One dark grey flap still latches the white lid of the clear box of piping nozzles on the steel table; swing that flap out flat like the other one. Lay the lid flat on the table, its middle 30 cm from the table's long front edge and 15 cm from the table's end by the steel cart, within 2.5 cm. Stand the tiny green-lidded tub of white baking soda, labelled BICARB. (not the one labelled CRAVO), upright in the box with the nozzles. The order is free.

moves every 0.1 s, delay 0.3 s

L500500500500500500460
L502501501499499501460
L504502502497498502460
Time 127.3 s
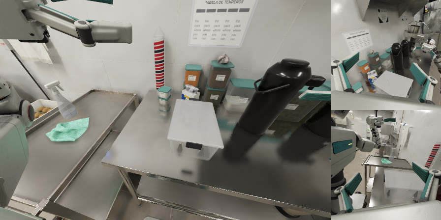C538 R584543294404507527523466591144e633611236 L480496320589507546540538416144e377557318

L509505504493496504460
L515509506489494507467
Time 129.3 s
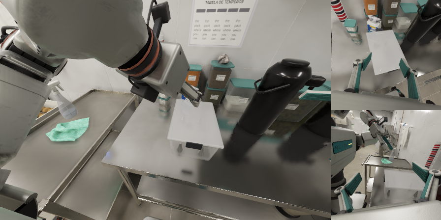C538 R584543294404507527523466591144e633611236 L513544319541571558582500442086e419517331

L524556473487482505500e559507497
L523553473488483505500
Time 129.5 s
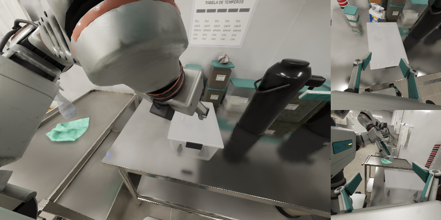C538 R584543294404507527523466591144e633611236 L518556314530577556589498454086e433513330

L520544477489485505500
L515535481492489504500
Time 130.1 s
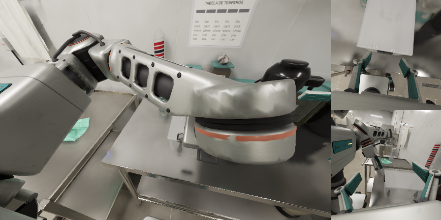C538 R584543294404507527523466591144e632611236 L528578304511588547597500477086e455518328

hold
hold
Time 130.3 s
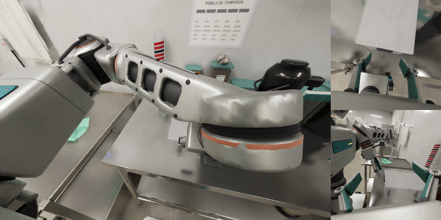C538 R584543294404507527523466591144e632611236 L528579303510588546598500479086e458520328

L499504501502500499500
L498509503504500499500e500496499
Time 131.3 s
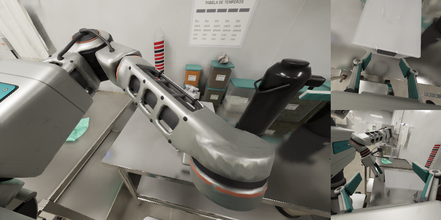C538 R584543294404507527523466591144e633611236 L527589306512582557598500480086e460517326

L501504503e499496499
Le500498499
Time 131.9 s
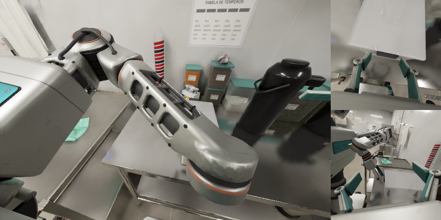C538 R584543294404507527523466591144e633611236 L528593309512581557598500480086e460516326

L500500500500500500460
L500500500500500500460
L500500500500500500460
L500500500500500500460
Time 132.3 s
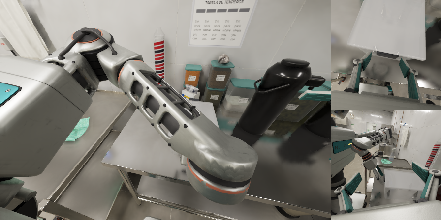C538 R584543294404507527523466591144e633611236 L528593309512581557598500480086e460516326

L500500500500500500460
L500500500500500500490
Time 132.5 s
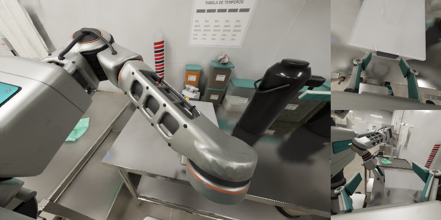C538 R584543294404507527523466591144e633611236 L528593309512581557598500480083e460516326

L500499499498500500490
L500499499495500501490
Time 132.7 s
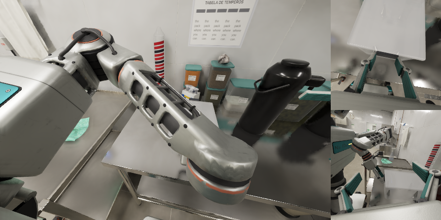C538 R584543294404507527523466591144e633611236 L528593309512581557598500480059e460516326

L500497499489500502500
L499496498483500504500
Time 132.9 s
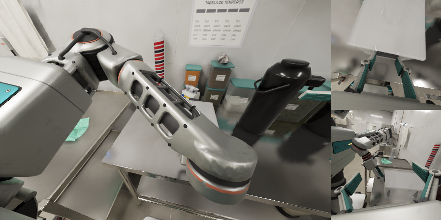C538 R584543294404507527523466591144e633611236 L528593309512581557598500480058e460516326

L499495498478500505500
L499495498476500505500
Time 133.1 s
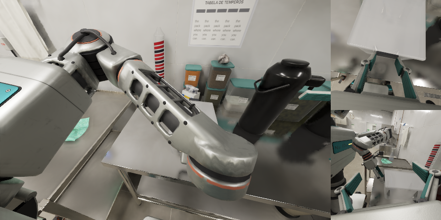C538 R584543294404507527523466591144e633611236 L528593309512583555598500480058e459517326

L500496498475500505500
L500496498475500505500
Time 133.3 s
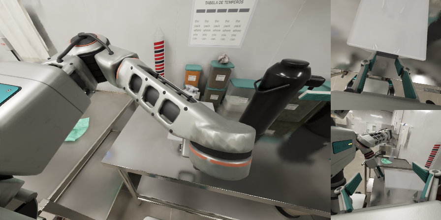C538 R584543294404507527523466591144e633611236 L528592309510588546598500480058e456519328

L500495499476500505500
L500495499476500505500
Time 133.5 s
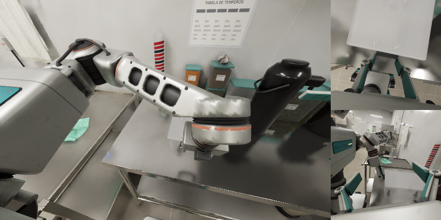C538 R584543294404507527523466591144e633611236 L528591308507594534598500480058e452522330

L500495500476499505500
L500496500476499505500
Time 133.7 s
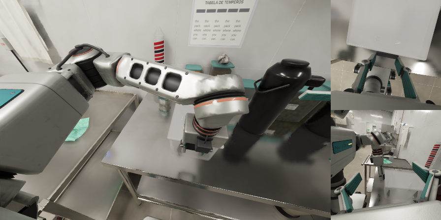C538 R584543294404507527523466591144e633611236 L527591308504598520598500479058e450525332

L500496500476499505500
L500496500476500505500
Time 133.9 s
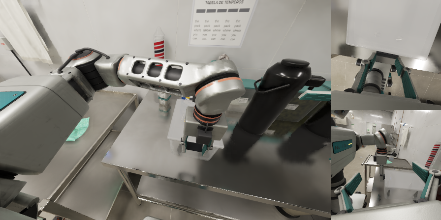C538 R584543294404507527523466591144e633611236 L527590308501600506598500479058e448528333

L500495501476500505500
L500495501476500505500
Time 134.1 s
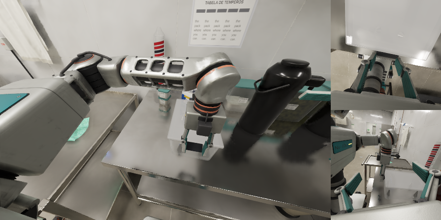C538 R584543294404507527523466591144e633611236 L527589308498600492598500480058e447530333

L500495501476499505500
L500496501476499505500
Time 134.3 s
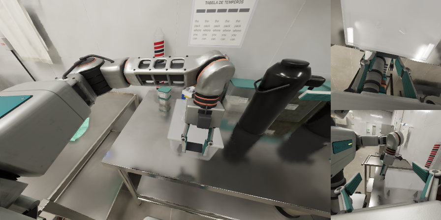C538 R584543294404507527523466591144e633611236 L527589308495598479598500480058e447533334

L501496502476499505500
L501496502476500505500
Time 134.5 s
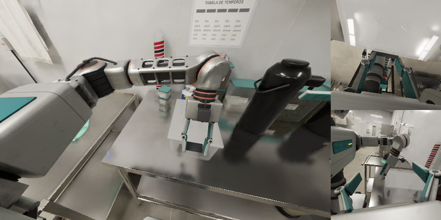C538 R584543294404507527523466591144e633611236 L527588308493594465598500480058e448535334

L501496502476500505500
L501496502476500505500
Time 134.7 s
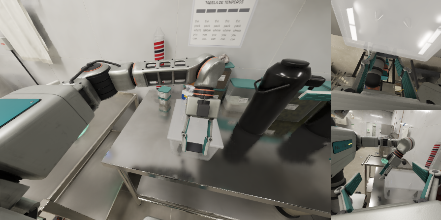C538 R584543294404507527523466591144e633611236 L527587308490588453598500480058e450537334

L501497503478500504500
L501497503482500504500
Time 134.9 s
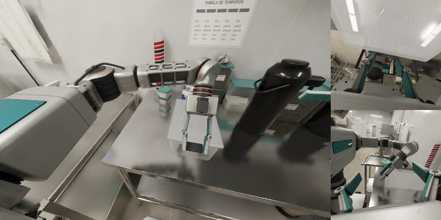C538 R584543294404507527523466591144e633611236 L528586308488580441598500480058e452538333

L501498502487500503500
hold
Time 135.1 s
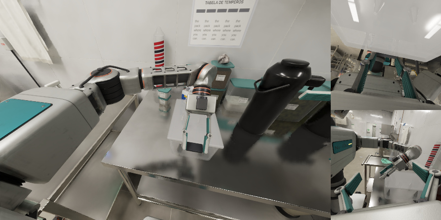C538 R584543294404507527523466591144e633611236 L528586309485570431598500480058e455540333

hold
hold
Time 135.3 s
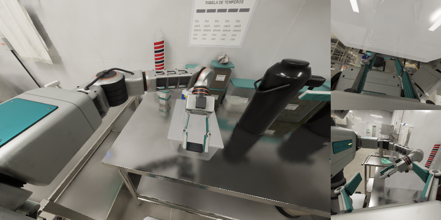C538 R584543294404507527523466591144e633611236 L528585309484562424598500480058e458542332

hold
L493500501500500499500
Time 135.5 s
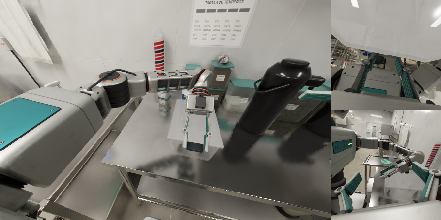C538 R584543294404507527523466591144e633611236 L528585309483559421598500480058e460542331

L485500503500500498500
L471500506499499496500e463509511
L459500508498499494500
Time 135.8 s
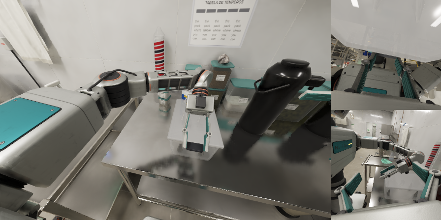C538 R584543294404507527523466591144e633611236 L528585309483559421598500480058e460542331

L450502510497499490500
L446504512497500487500
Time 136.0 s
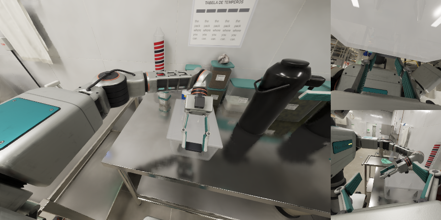C538 R584543294404507527523466591144e632611236 L526585310484559421598500480058e458542332

L445508513496500483500
L446511514495501480500
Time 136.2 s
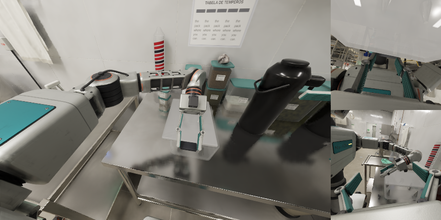C538 R584543294404507527523466591144e632611236 L520585311486559421598497480058e450544334

L448517514495501478500
L451521514495500477500
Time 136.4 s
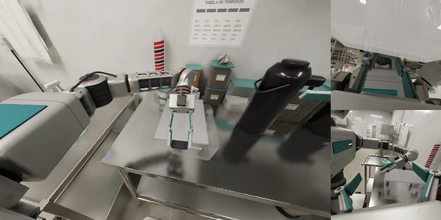C538 R584543294404507527523466591144e633611236 L512586313491559420598490481058e439546336

L455526514495500478500
L458529515495500479500
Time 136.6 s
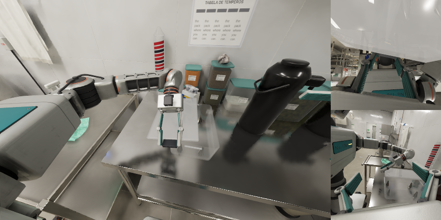C538 R584543294404507527523466591144e633611236 L503587315497558419596479481058e427549336

L459527517496501484500
L459523519
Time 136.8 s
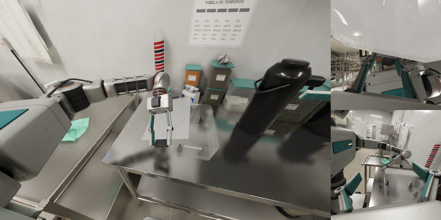C538 R584543294404507527523466591144e633611236 L495590317504556417592465481058e416553335

L463517519501500501500
L469514518503500510500
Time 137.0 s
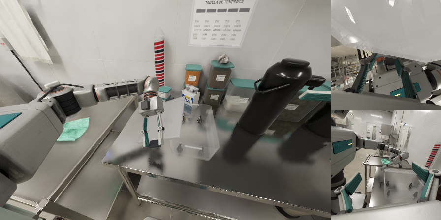C538 R584543294404507527523466591144e633611236 L488595320511552415587454483058e407557333

L478514515504500517500
L485517513504501521500
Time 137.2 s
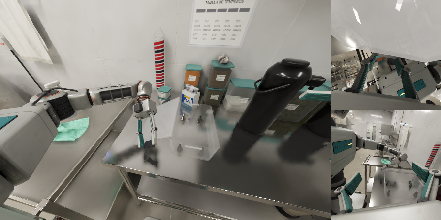C538 R584543294404507527523466591144e633611236 L481599323515549414583447484058e402558331

L492519511505501523500
L495520509505501524500
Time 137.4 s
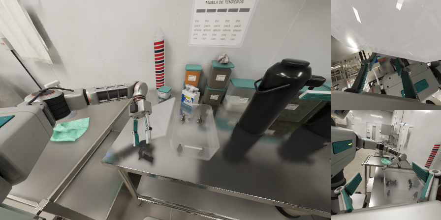C538 R584543294404507527523466591144e633611236 L475602326514551415585450484058e400557330

L498520507505500523500
L499520506504500521500
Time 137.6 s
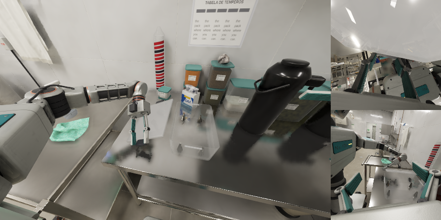C538 R584543294404507527523466591144e633611236 L472604328508554416590460482058e402554331

L500518504503500517500
L500516503503500514500
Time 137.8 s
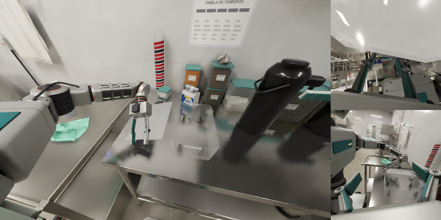C538 R584543294404507527523466591144e633611236 L471607330500557418594473481058e406553333

L501512501502500509500
L501508501501500506500
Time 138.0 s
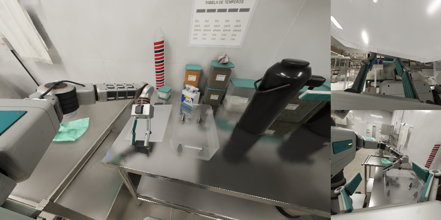C538 R584543294404507527523466591144e633611236 L471611331493558419597486481058e411552334

hold
hold
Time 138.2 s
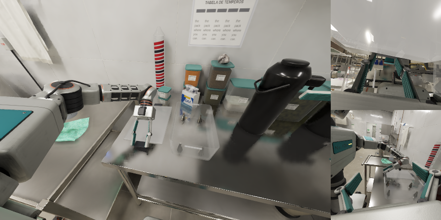C538 R584543294404507527523466591144e633611236 L471614331487559420598495480058e415552335

hold
L500501500500500500540
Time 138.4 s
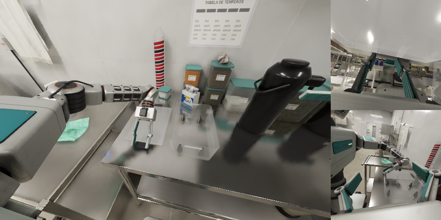C538 R584543294404507527523466591144e633611236 L471615332485559421598499480058e417552335

L500501500500500500540
L500501500500500500540
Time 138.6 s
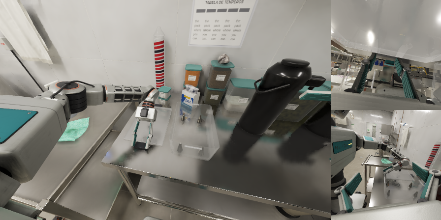C538 R584543294404507527523466591144e633611236 L471616332484559421598500480058e417552335

L500501500500500500540
L500500500500500500529
hold
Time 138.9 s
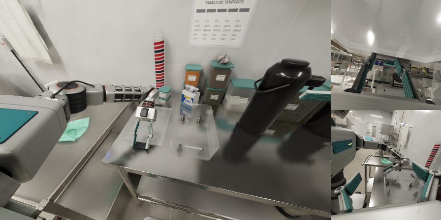C538 R584543294404507527523466591144e633611236 L471616332484559421598500481058e417552335

L500499500
L500495501503501499500
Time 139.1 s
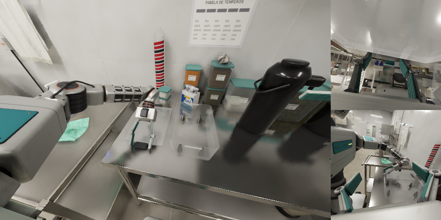C538 R584543294404507527523466591144e633611236 L471616332484559421598500480097e417552335

L500490502506501498500
L501482504511501496500
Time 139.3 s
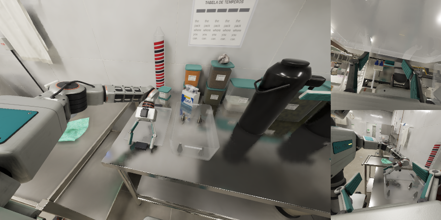C538 R584543294404507527523466591144e633611236 L471616332484559421598500480101e417552335

L502476507516502495500
L503472514519502494500
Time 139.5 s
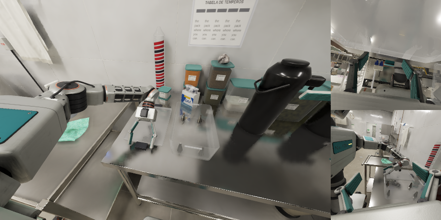C538 R584543294404507527523466591144e633611236 L471616332484559421598500480101e417552335

L505471521521502494500
L507472528522502493500
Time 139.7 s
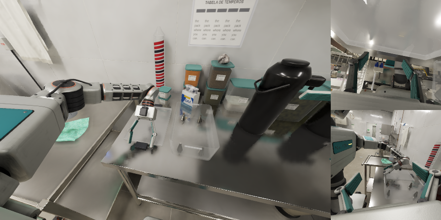C538 R584543294404507527523466591144e633611236 L471613332484563424598500480101e415550335

L508473533522503493500
L508474536523503493500
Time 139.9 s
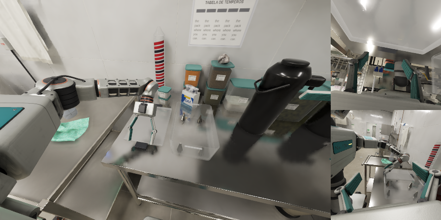C538 R584543294404507527523466591144e633611236 L472609334486572432598499478101e411547334

L509474537523503493500
L508474537523502493500e491486496
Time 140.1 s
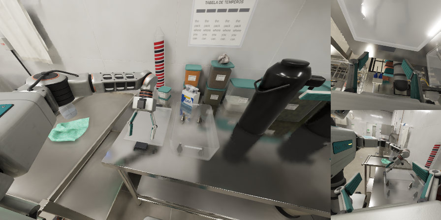C538 R584543294404507527523466591144e633611236 L473604338488580441597498477101e409543334

L508474537522502493500
L508476538522502493500
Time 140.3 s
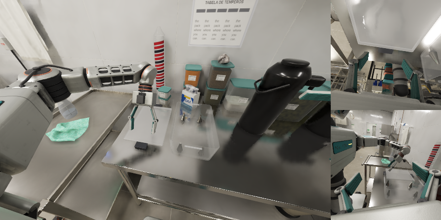C538 R584543294404507527523466591144e633611236 L474600344490587452597497475101e407539333

L510479539523503493500
L510482541523503493500
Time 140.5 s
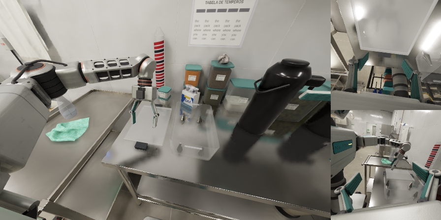C538 R584543294404507527523466591144e633611236 L475596350493593464596496473101e406536332

L510484542523503493500
L510486543523502493500
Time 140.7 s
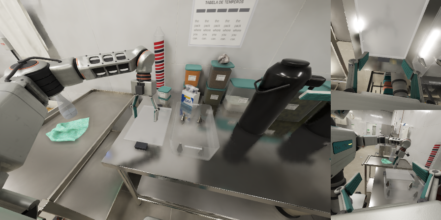C538 R584543294404507527523466591144e633611236 L477591356497597476596496471101e405534332

L510487543523502493500
L510486543523502492500
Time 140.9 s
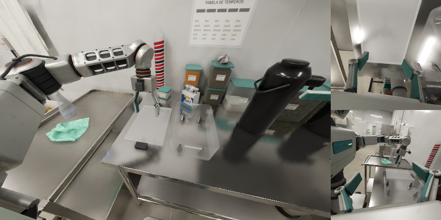C538 R584543294404507527523466591144e633611236 L479588363500599489595496469101e404532331

L510487543523503492500
L510486543523503492500
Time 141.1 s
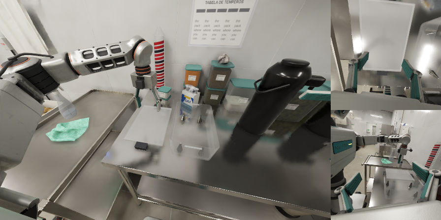C538 R584543294404507527523466591144e633611236 L480586370504600501594496467101e403532331

L510487543523502493500
L510487542523502493500
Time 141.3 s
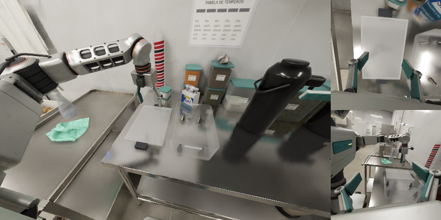C538 R584543294404507527523466591144e633611236 L482584377508599514594497466101e402532331

L510488539521502494500
L508490532517502495500
